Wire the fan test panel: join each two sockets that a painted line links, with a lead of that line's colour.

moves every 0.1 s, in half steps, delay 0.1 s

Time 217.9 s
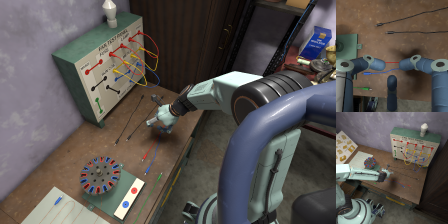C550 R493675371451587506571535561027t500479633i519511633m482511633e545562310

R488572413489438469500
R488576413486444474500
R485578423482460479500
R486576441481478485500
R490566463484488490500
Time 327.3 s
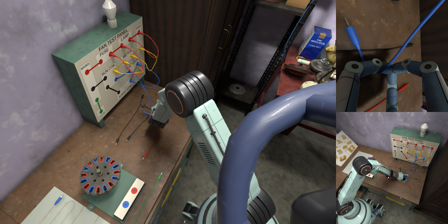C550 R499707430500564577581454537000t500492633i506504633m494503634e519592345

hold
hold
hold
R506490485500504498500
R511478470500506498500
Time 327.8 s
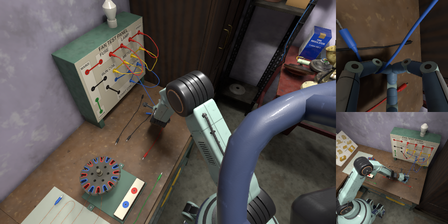C550 R500708431501564577581454536000t500492633i506504633m494503634e519592344

R513472466500506500500
R515474467500508500500
R511482470500506500500
R507488470500506500500
R505492471500506500500
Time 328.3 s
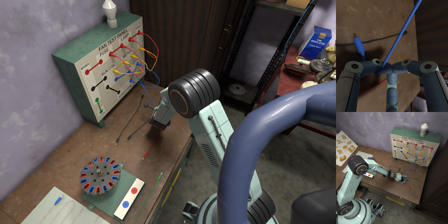C550 R503701422506564577583455531000t500492633i506504633m494503634e521585338

R506492473500506500500
R508494472500506500500
R505494471500506498500
R505492471500504498500
R506492473500504500500
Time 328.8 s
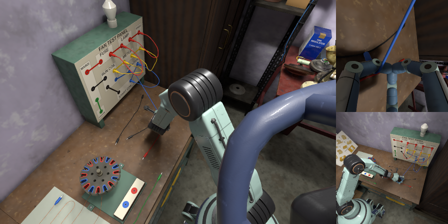C550 R505699414511564576585454526000t500492633i506504633m494503634e520582333

R505496483
hold
hold
hold
hold
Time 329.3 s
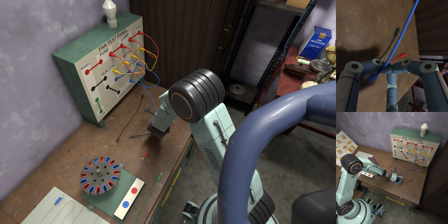C550 R506698412512564576586455525000t500492633i506504633m494503634e521581332

hold
R482500515
R465502532
R459506537
R461512535
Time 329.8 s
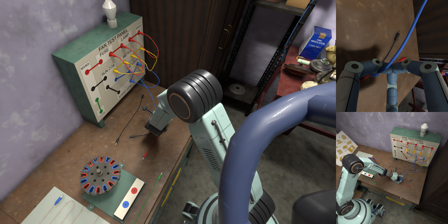C550 R501699416512564576585455525000t500492633i506504633m494503634e518584334

R468518530
R478522524
R488516514
hold
hold
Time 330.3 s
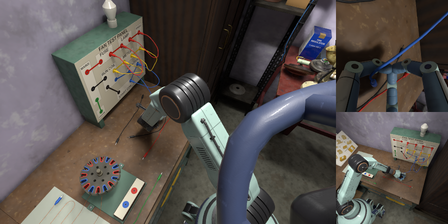C550 R494703422512564576586455525000t500492633i506504633m494503634e515589338

hold
hold
R499508504490500502500
R495516507478500504500t500502498i496498497m504498496
R495518505470500505500t500492499i506504498m494504498
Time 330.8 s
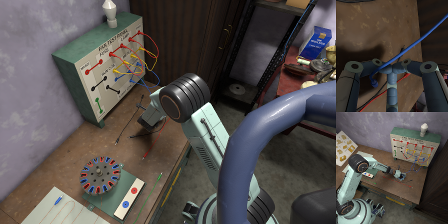C550 R494704422511568573586457527000t500492633i506504633m494503634e516589339

R494516501466500505500t500487500i511507499m488507499
R494514499469500507500t500488500i512507500m488507499
R494512499469500507500
R489510494470500505500
R481508485470500505500
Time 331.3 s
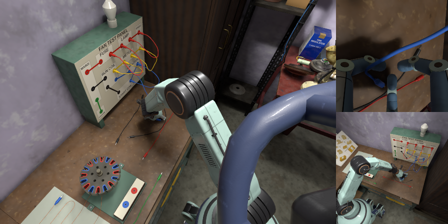C550 R493708422508586550588470538025t500479633i518510633m483510632e519590343

R478508475475500506500
R475504470479500506500
R474498466484500503500
R474492464488500502500
R478482467
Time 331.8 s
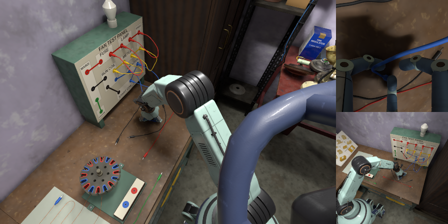C550 R486709414504594533589481542027t500479633i519511633m482511632e518590342

R485476472
R491482483
hold
hold
hold
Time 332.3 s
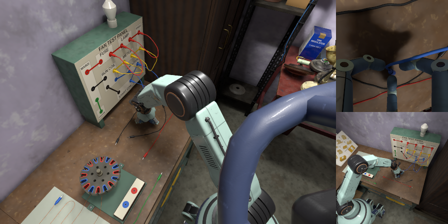C550 R483706409504595532589482543027t500479633i519511633m482511632e518587339

hold
hold
hold
hold
R500500502506486497500
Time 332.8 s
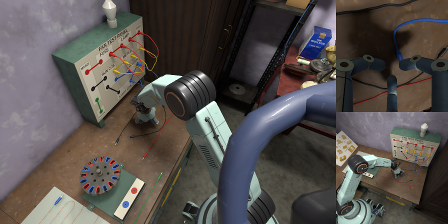C550 R483706410504595532589482543027t500479633i519511633m482511632e518587339

R501500504513470492500
R501500504518458489500
R501500504518450489500
R503500504516448499500
R503498506513458516500
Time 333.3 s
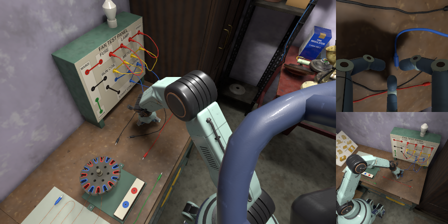C550 R483705411497589545568469567027t500479633i519511633m482511632e520585336

R505500507504480534500
R505500507495494545500
R504500510495488543500
R503500508497476533500
R503500506501462518500
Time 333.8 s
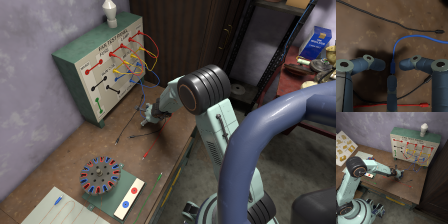C550 R483705413461582542560488579027t500479633i519511633m482511632e528583342

R501500506505450507500
R501500506506444501500
R501500506508442497500
R501500506507440493500
R499500506507440491500
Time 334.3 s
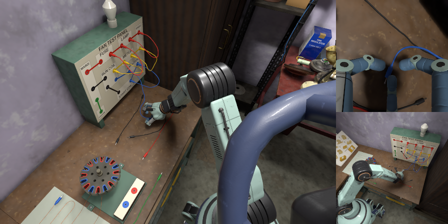C550 R483705414443579521516485598027t500479633i519511633m482511632e533588350

R499500506506438489500
R499498506506436485500
R499498506507436481500
R497500505506436477500
R497500505508438472500
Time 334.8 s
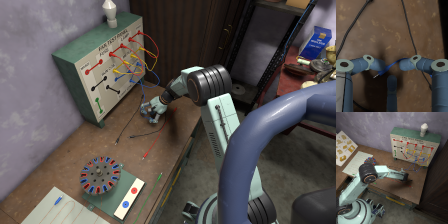C550 R483705414451587494456481588027t500479633i519511633m482511632e532595356

R497500505509442468500
R495498505508442464500
R494498503510444462500
R494500503510448460500
R494500503511450458500
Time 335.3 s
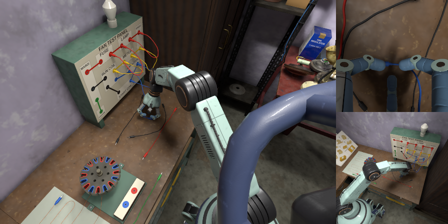C550 R483705415488598484414497551027t500479633i519511633m482511632e522603356

R494500503511456458500
R496500501510464462500
R496500503508478474500
R499502504506488485500
R499500504503494493500
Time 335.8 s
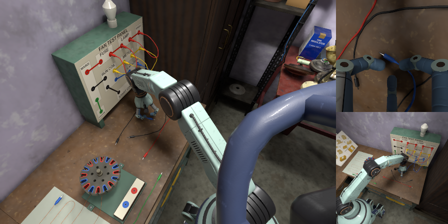C550 R483704416522597494405523523027t500479633i519511633m482511632e513610354

hold
hold
hold
R508516499499500494500
R513530496496500488500
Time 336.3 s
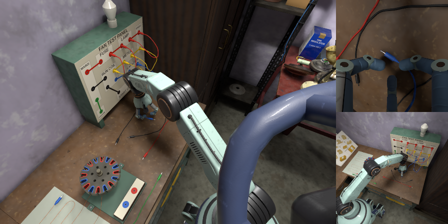C550 R483705417525597495406525521027t500479633i519511633m482511632e512611355

R513536496496498487500
R512532498498498488500
R508528499499500492500
R504522499
R500510500
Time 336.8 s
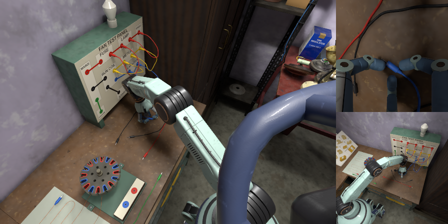C550 R486713416534594493408535520027t500479633i519511633m482511632e510618357

Rm500500501
Rt500505500i496498501m504498501
hold
Rt500505500
Rt500499500i495498500m504498500
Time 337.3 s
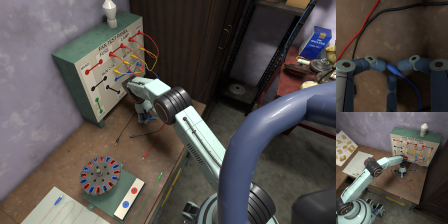C550 R486713416534594493408535520020t500482633i516509633m485508633e510618357

Rt500498500i495498500m504498500
Ri495498500m505498500
Ri496498500m504498500
Rt500501500i499500499m501500499
Rt500504498i496498497m504498497
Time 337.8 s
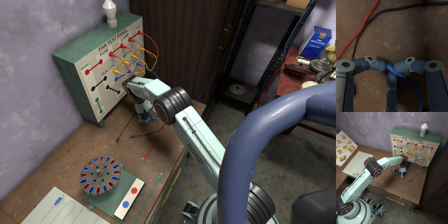C550 R486714416534594493408535520014t500481633i511506633m489506633e510618356

Rt500505498i495498496m505498496
Rm505498497
hold
hold
hold
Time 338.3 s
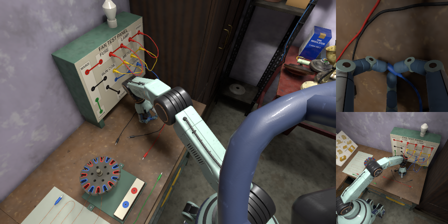C550 R486714416534594493408535520012t500483632i511506632m489506632e510618357

hold
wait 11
R500492500500502502500
R500480500501506508500
R502472500505516517500
R504472499506528527500
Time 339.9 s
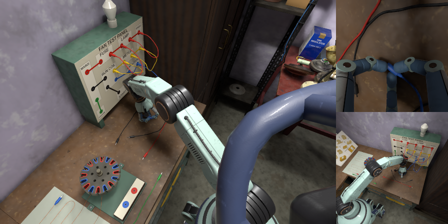C550 R486710416528596493408529526012t500483632i511506632m489506632e512613356

R504472499508540535500
R502474500508548539500
R502476500508554539500
R502476500506556538500
R500478500506558536500
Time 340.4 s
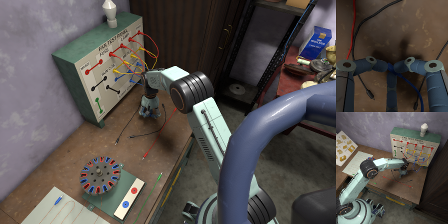C550 R486704416490599496425495566012t500483632i511506632m489506632e524596352

R500480498505558532500
R497480496501562530500
R495482497499560529500
R493482497496562527500
R493482495494562527500
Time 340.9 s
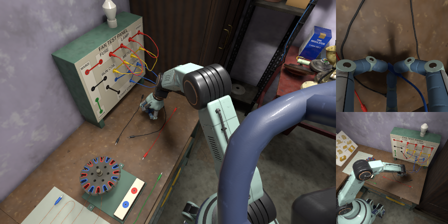C550 R484698416464593511477480595012t500483632i511506632m489506632e531586346

R491484495490562528500
R489486496486560527500
R487488496482558527500
R485488496480556528500
R483488495477554530500
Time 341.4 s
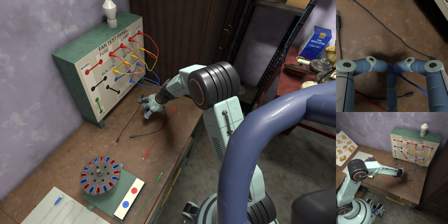C550 R480694415451584523536496593012t500483632i511506632m489506632e533581342

R483490495473552533500
R483494497471552535500
R484494499469548535500
R484494499466546540500
R484496499466542540500
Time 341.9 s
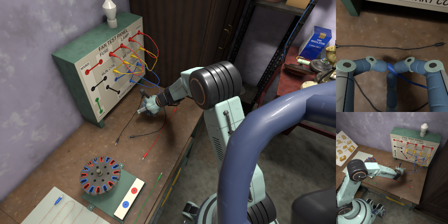C550 R475692414436573526568537563012t500483632i511506632m489506632e533582343

R482500503466540542500
R481500505467540544500
R483502505467540546500
R483502507467538546500
R482506511469536548500
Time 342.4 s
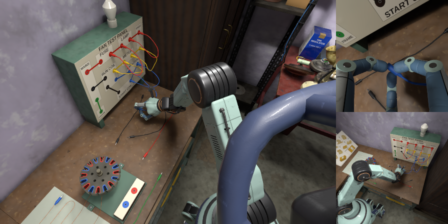C550 R470691415421552532559578518012t500483632i511506632m489506632e532587348

R482510513472536549500
R481514517472536551500
R477516522478532548500
R465524534490520536500
R453534548500508522500
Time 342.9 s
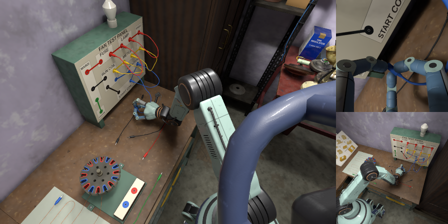C550 R463695421415525547522597487012t500483632i511506632m489506632e526600357

R447536547506500513500
R447534537510496509500
R452530528509496505500
R463522520507496503500
R479512509
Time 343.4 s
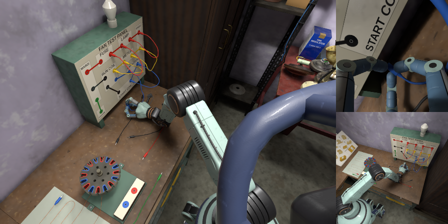C550 R450702431413516546514599493012t500483632i511506632m489506632e520617363

R494504503502498500500
R500500500
hold
R498500500t500504498i494497496m506497496
R489500506t500507496i490495493m510495493
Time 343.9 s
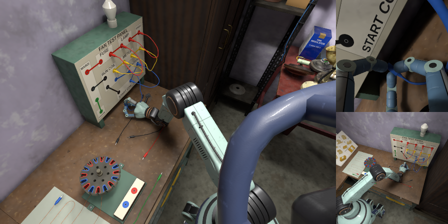C550 R449703431412515545514599493012t500484632i511506632m489506632e519618363

R480500511t500509495i487493491m513494491
R474500514500502500500m513494491
R476498512i487494491
R487490506503500506500t500507496
R500484500506500509500i486495491
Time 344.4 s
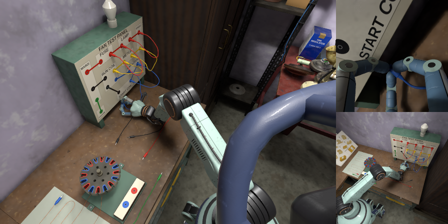C550 R444702434412514546512599494009t500486631i511504632m490505631e517621363

R504482499508500511500
R504482499508500513500
R504480499506500513500t500507496i486495491m514494492
R504478497506500513500m515494491
Ri485494490
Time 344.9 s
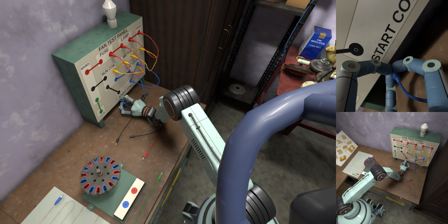C550 R445697434411501546501600500006t500492629i511504633m488504633e518622363

R504494497i484494489m516493489
R520496489496502499500t500504498
R545496476493506493500
R565494463503508479500
R572494458519506467500i484494489
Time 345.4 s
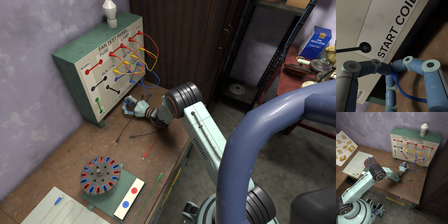C550 R453696429414507550508600499005t500492629i511503634m489504634e520614362

R567484463534504458500t500503498m515494489
R554470471545500454500i485495490m515494490
R534454482553496455500
R513444494556494458500t500503499i486496491m514495491
R502442500557492462500
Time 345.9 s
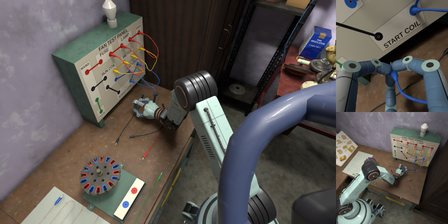C550 R465686423419517556544581540005t500491630i511502634m489503634e526597354

R500440500557492462500t500502499
R500434500559494462500i487496492m513496492
R498430500557494464500t500502499i488497492
R492420503554494471500t500501500i488497493m512496493
R482416511547494480500
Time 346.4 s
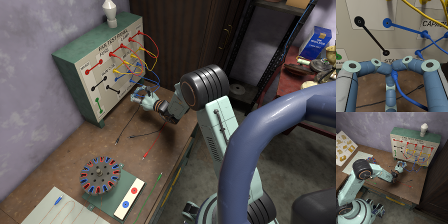C550 R465667423420512559560532574005t500491630i511502634m489503634e529585345

R457442523531494493500i489498493m511497493
R435474535519492503500t500501500i490498494
R437496535511492506500m510498494
R452500526507494507500t500500501
R474500512i491499495m509498495
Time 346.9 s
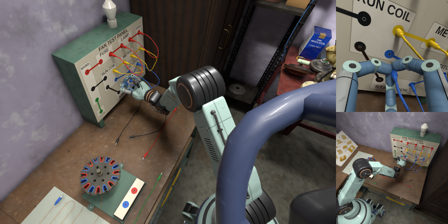C550 R451659430417501556555517582005t500491631i511502634m489503634e525590347

hold
R500502500502500500500i492500496m508499496
Rt500499500
hold
Ri493500497m507499497
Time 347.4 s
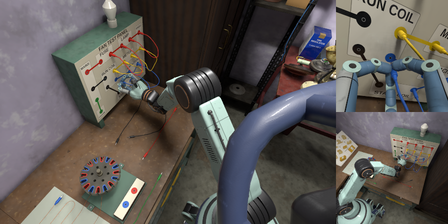C550 R450659431417500555554516582006t500490631i511502634m489503635e524591348

Rm508499496
R498498500496504501500t500501500i492499496
R494498501494508501500m509498495
R492498499494510499500
R492500501496508499500m508499496
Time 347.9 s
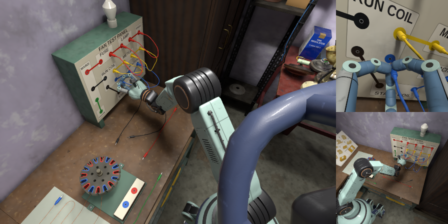C550 R449659431419502559558519579006t500490631i511502634m489503635e523590346

R490500504498506500500t500499500i492500496
R487500506i493500496m507499496
R487500506i493500497m507500497
R489500506
Rt500501501i497502498m503502498
